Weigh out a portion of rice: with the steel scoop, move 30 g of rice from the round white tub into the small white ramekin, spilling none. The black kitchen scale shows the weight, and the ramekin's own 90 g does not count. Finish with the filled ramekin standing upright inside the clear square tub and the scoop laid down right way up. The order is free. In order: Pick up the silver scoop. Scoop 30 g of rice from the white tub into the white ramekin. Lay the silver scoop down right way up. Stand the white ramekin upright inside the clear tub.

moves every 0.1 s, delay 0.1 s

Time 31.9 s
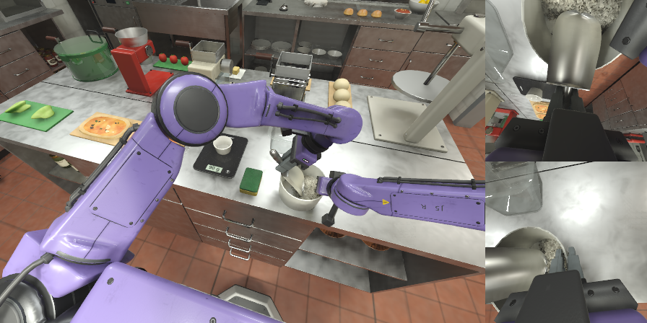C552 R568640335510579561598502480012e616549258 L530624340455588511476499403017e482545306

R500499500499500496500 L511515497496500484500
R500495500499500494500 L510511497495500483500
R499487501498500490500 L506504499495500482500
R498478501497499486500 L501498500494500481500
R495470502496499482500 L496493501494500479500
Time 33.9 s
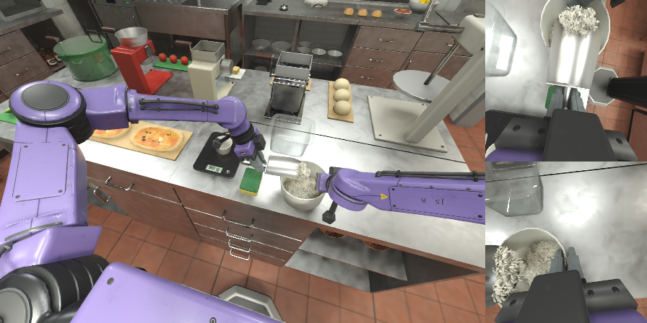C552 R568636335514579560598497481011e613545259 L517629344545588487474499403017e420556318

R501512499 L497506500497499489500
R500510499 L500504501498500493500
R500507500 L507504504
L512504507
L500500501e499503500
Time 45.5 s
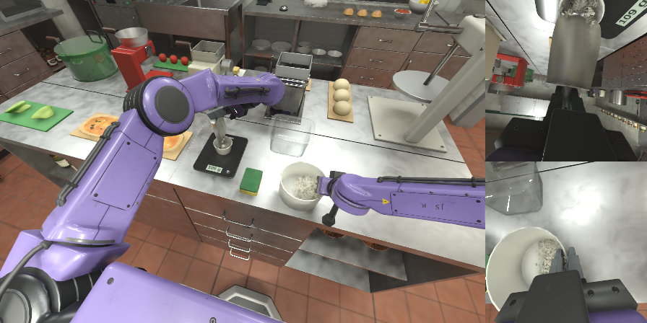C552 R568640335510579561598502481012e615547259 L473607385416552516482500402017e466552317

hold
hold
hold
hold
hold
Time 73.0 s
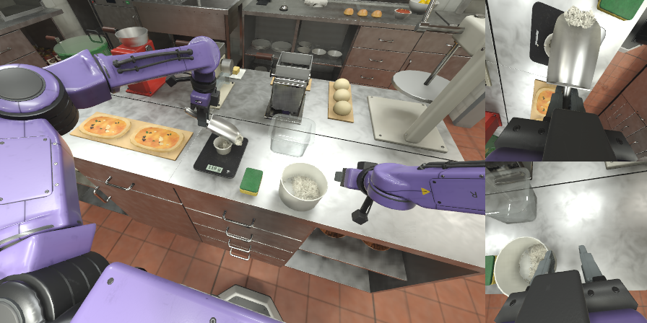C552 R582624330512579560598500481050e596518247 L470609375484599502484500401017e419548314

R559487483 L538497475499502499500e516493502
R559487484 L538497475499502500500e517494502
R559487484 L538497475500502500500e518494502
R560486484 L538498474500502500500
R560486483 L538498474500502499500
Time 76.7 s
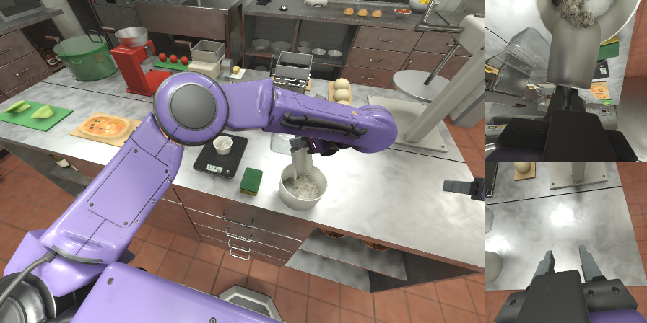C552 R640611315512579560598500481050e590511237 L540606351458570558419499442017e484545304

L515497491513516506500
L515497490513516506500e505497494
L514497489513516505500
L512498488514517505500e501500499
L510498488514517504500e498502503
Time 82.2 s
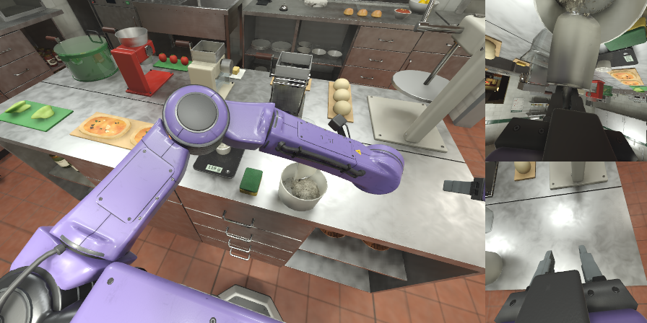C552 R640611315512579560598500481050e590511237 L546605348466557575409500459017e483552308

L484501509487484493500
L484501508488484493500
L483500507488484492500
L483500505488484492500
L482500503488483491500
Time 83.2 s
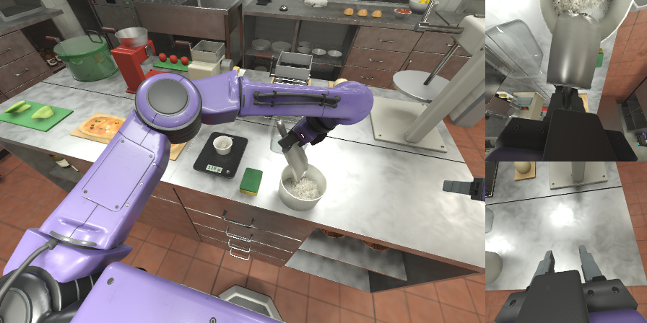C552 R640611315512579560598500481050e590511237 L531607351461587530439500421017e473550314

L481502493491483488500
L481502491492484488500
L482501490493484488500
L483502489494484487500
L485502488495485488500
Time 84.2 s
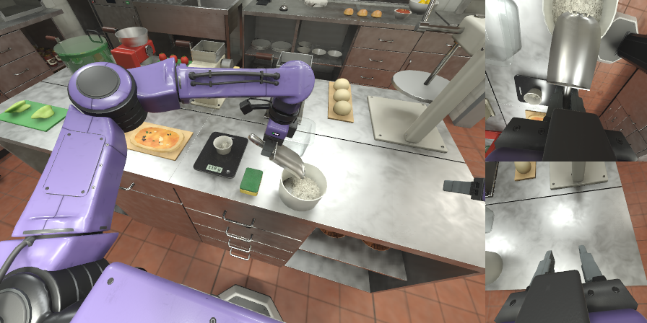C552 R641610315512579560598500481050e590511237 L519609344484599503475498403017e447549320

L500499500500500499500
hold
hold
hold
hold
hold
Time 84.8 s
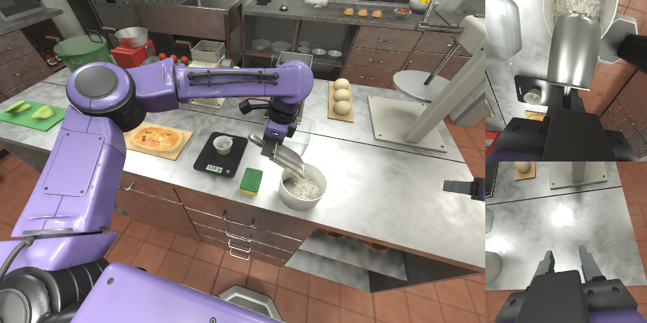C552 R640611315512579560598500481050e590511237 L518609344485599503475499403017e446549320

L497501501499500498500
L493504502499500494500
L486509503497500489500
L481513504496500485500
L479517505494500481500
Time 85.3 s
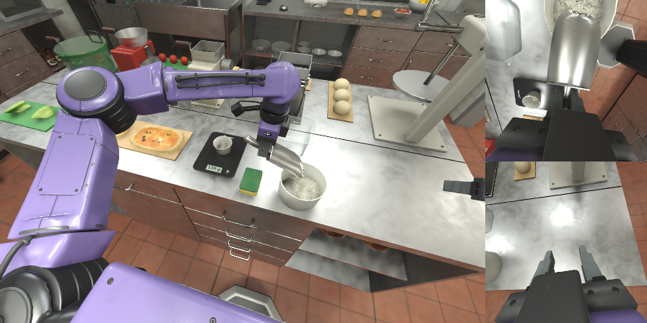C552 R640611315512579560598500481050e590511237 L514612345496600500475499403017e436553321

L479518505494500480500
L477519505495500480500e447535493
L475519506495500481500e448535488
L467519507495500482500
L459519509495500483500
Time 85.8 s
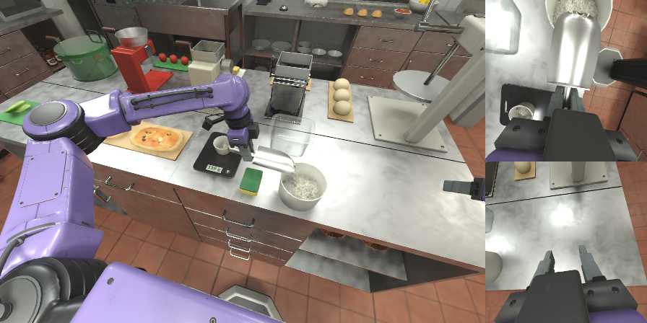C552 R640611315512579560598500481050e590511237 L503621347527596491475498403017e412568317

L451518510495500485500
L446518510495501486500
L444517510495501487500
L444518510495501487500
L446517510495500488500
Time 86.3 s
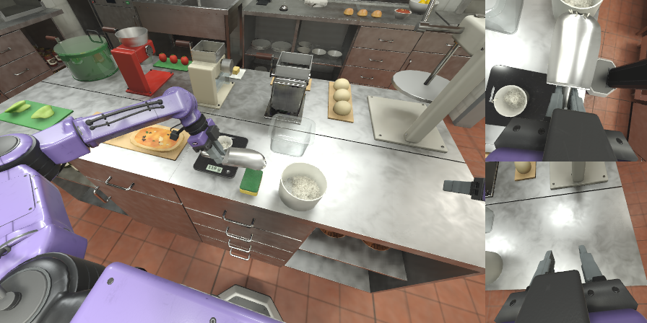C552 R641610315512579560598500481050e590511237 L479629352548586484473497404017e392576303

L446517510496500488500
L445515510497499491500
L442513510498499495500
L440510509499497501500
L438507508500496505500
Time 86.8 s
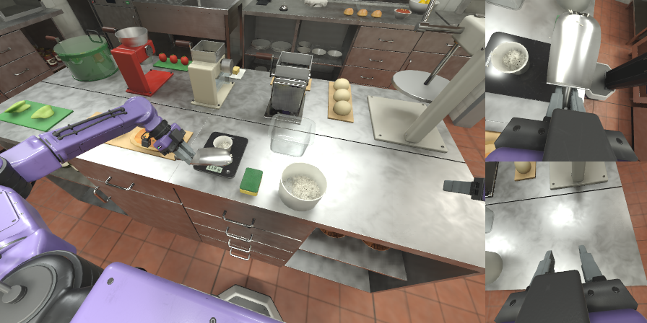C552 R641610315512579560598500481050e590511237 L453636357559579481474496403017e384578293

L437506508500495508500
L437505508500495509500
L437505508500495509500
L439506508500495509500
L445511507501497510500
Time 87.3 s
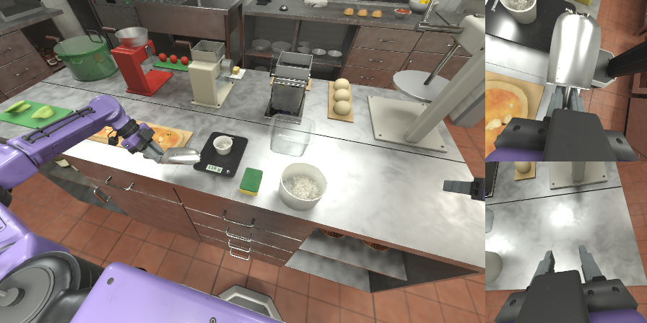C552 R641610315512579560598500481050e590511237 L423639360550586486483494402017e380577287

L455518506501500511500
Re500500500 L471525505501504512500e504506507
L485529505502506511500
L496527503502506509500
L500520502502503506500
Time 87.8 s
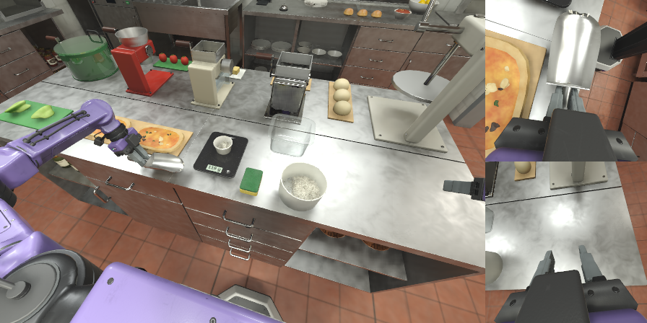C552 R641610315512579560598500481050e590511237 L410648362536592485480492402017e381578289

L501512501501501504500
L500507500
L500503500500500501500
hold
hold
hold
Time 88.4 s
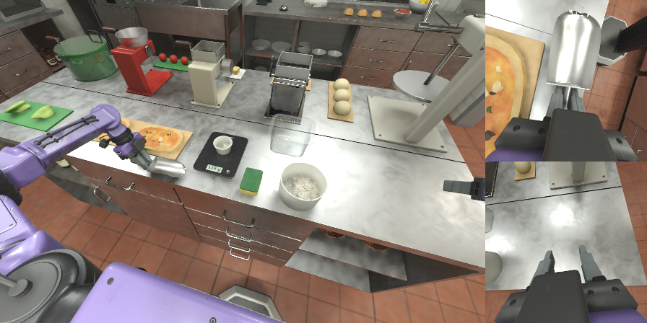C552 R641611315512579560598500481050e590511237 L410653363531594486479492403017e382579290

hold
L500501500500500501519
hold
hold
hold
hold
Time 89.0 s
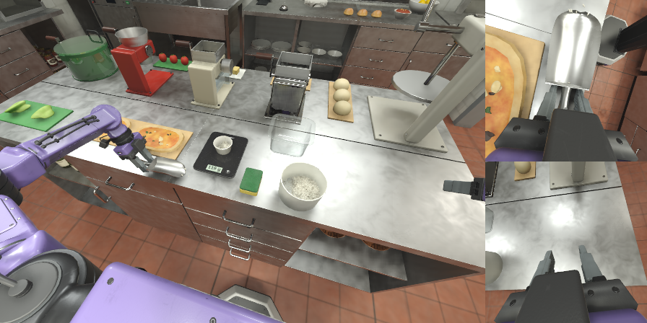C552 R641610315512579560598500481050e590511237 L410653363530594486479492403036e382579290

hold
L500499500
L500496500
L500492500
L499485500
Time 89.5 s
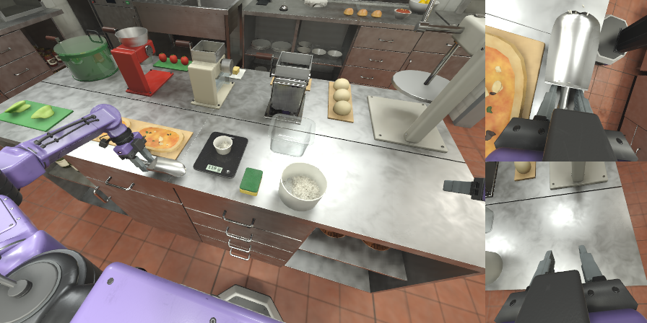C552 R641610315512579560598500481050e590511237 L410652363530594486479492403036e382579290

L499478500
L500471500500499500500
L503465499500497501500
L509460498501493502500
L517457497501488503500
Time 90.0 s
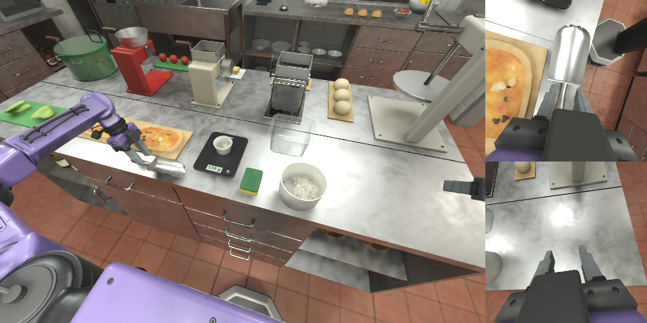C552 R641610315512579560598500481050e590511237 L411638362530595488483493402036e380577287

L524461498500484503500
L529469500500482502500
L533482504500481499500
L535493508501480497500
L535500509501479497500
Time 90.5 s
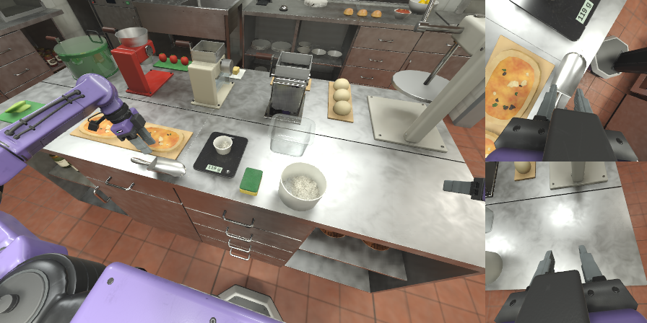C552 R640611315512579560598500481050e590511237 L424626364530595497511494401036e379575286

L536501510501479497500
L536501510502479497500
L536501510503479497500
L536501510503479497500
L535501510503479497500
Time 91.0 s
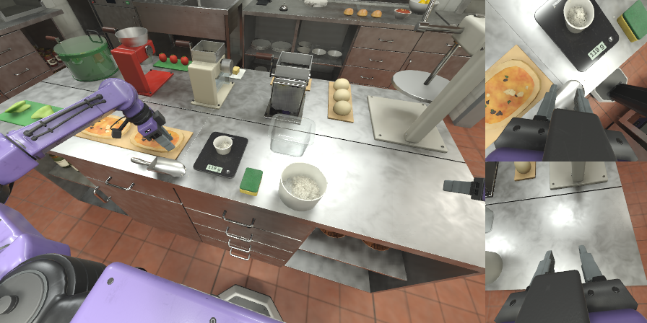C552 R641610315512579560598500481050e590511237 L441627368533594511544495410036e381575289

L535501510503479497500e506503512
L535502510503479497500
L535502510503479498500
L535501510503479498500
L536500510504479498500
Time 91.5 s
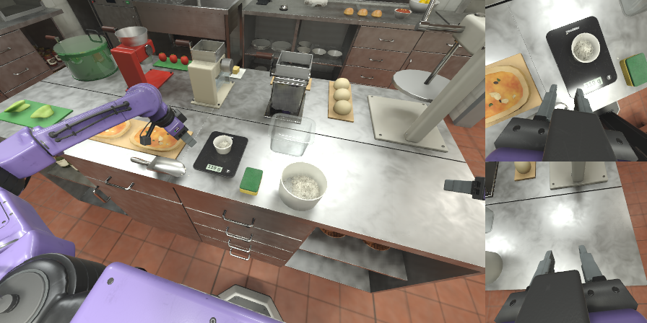C552 R641610315512579560598500481050e590511237 L457627373530592526571497430036e386574296

L536501510504479499500
L535501510504478499500e519501523
L534501510504478499500
L533501509504479499500
L531501509503481499500
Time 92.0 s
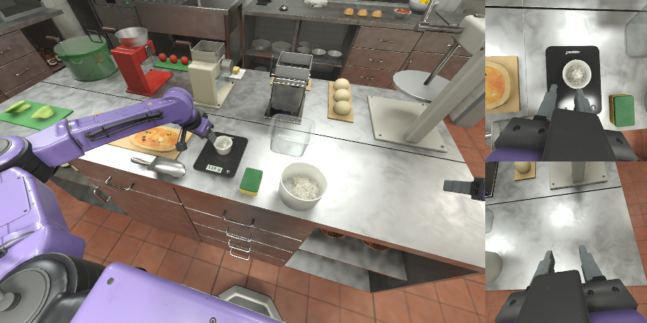C552 R641611315512579560598500481050e590511237 L472628377521590539589499455036e393575304

L524500507503485500500
L516500505502490500500
L508500502501495500500
hold
hold
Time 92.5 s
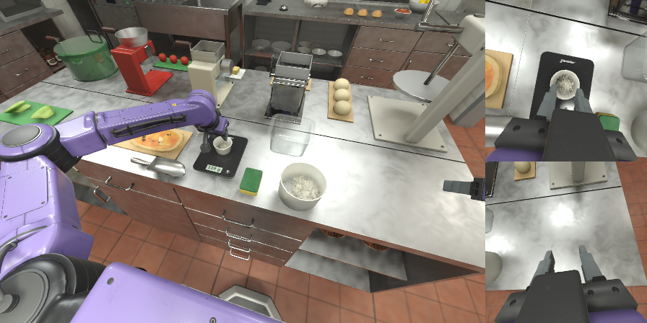C552 R640611315512579560598500481050e590511237 L480628380513589544596500472036e402573311

L500500500
hold
L501500500500500500540
L500500500500500500540
L500500500500500500540
L499500500500500500518
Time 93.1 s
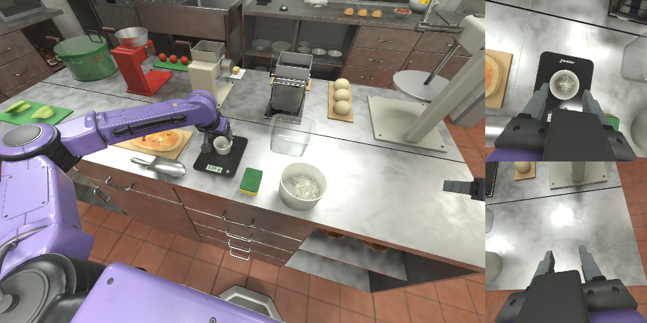C552 R640611315512579560598500481050e590511237 L481628380513589544596500472089e402573312

hold
hold
hold
L501504501
L501509503
L502517505
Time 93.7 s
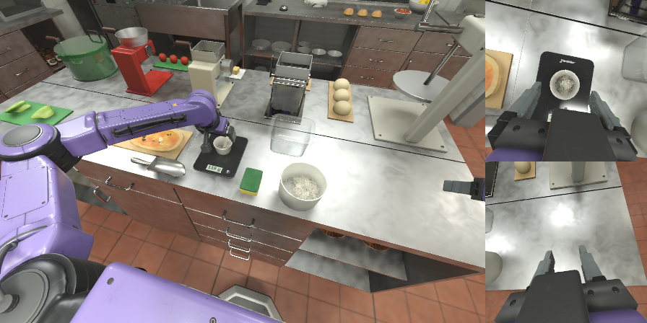C552 R641611315512579560598500481050e590511237 L481629380513589544596500472094e403574312

L502522507
L503524507e505511503
L502522507
L502519506
L501515505
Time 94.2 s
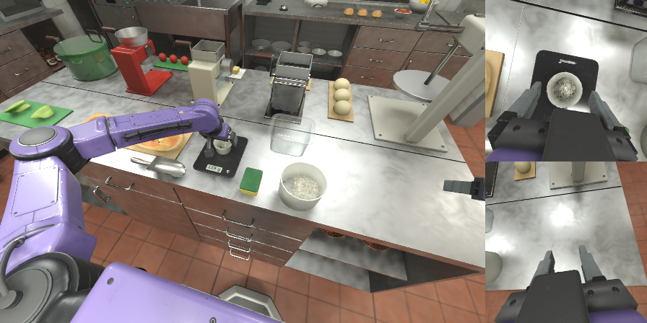C552 R640610315512579560598500481050e590511237 L481639383513589544596500472094e405577314

L501512503
L500508502
L500504501
hold
hold
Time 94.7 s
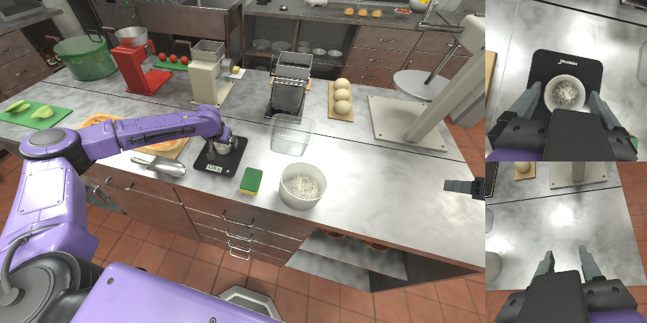C552 R641610315512579560598500481050e590511237 L482643385513589544596500472094e406578314

L500500500500500500460
L500500500500500500460
L500500500500500500460
L500500500500500500490
L500500500500500500490
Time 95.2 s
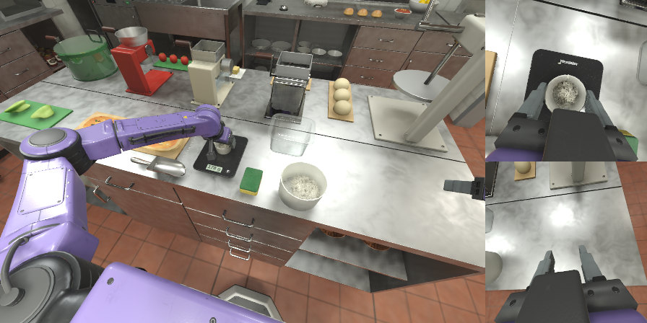C552 R641610315512579560598500481050e590511237 L482643385513589544596500472075e406578314

L500500500500500500490
hold
hold
hold
L500497500
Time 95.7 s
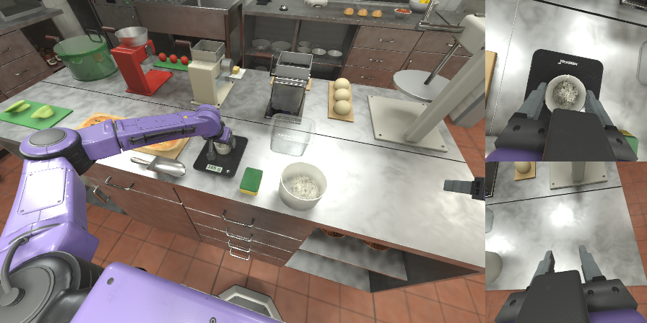C552 R641610315512579560598500481050e590511237 L482643385513589544596500472075e406578314

L500492500
L500484500
L500478499
L501472499
L503470499e499492500
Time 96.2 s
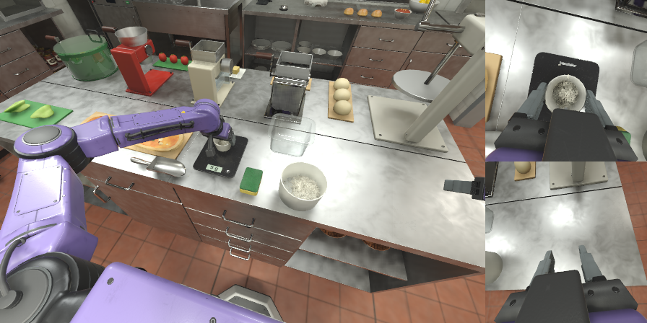C552 R641610315512579560598500481050e590511237 L482636385513589544596500472075e406575314

L507469498e502492501
L511470497e504491502
L514470496e509489505
L515471496e508490504
L513477496
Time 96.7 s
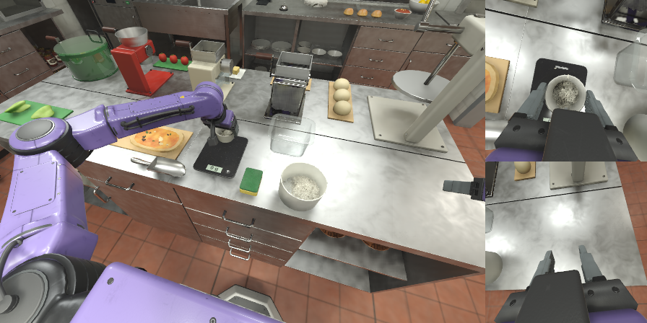C552 R641611315512579560598500481050e590511237 L487623383513589544596500472075e408572315

L509485497
L504492499
hold
L500499500
hold
hold
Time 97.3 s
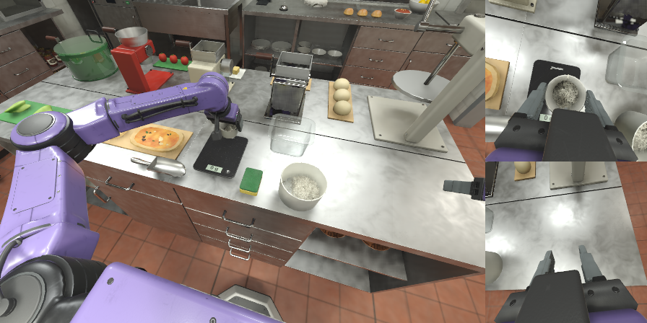C552 R641610315512579560598500481050e590511237 L489618383513589544596500472075e410570316

L507499501
L515499503
L529498506
L540498508
L549498510e545500516
L553498510e549501514
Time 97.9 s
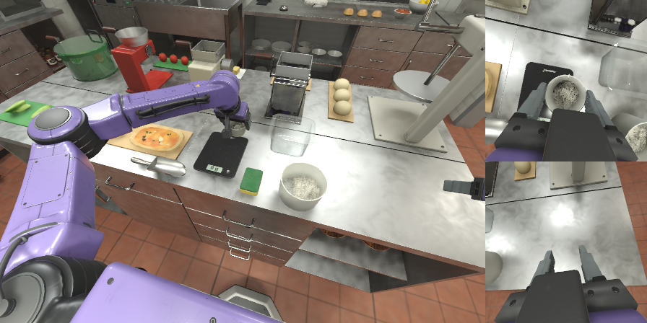C552 R641610315512579560598500481050e590511237 L498618385513589544596500472075e418568319

L554498510e552501511
L554497511e554499507
L553497511e557500504
L553497511e559503500
L553498510e561503495
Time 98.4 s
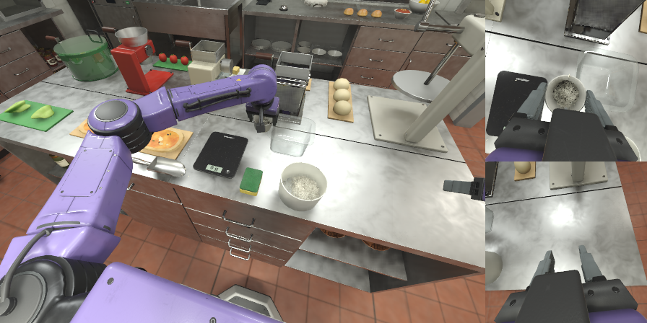C552 R640610315512579560598500481050e590511237 L522617390513589544596500472075e442569324

L552500509e561506489
L547502507
L541506505
L530507503
L520506501
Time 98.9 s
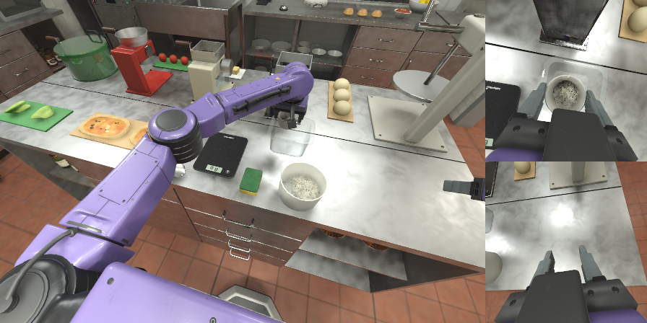C552 R640611315512579560598500481050e590511237 L545618394513589544596500472075e471571319

L509503501501501500500
L503501500
hold
hold
hold
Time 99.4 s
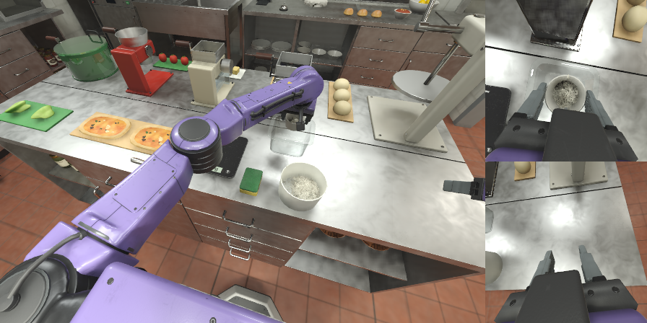C552 R640611315512579560598500481050e590511237 L550620394513589544596500471075e479572315

L500504500
L500509500
L500518500
L500525499
L499531499
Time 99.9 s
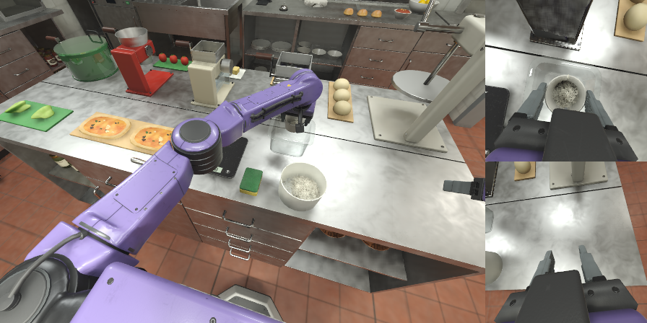C552 R641611315512579560598500481050e590511237 L550624395513589544596500472075e479575315

L500532500
L499533500
L500531500
L499527500
L500522499
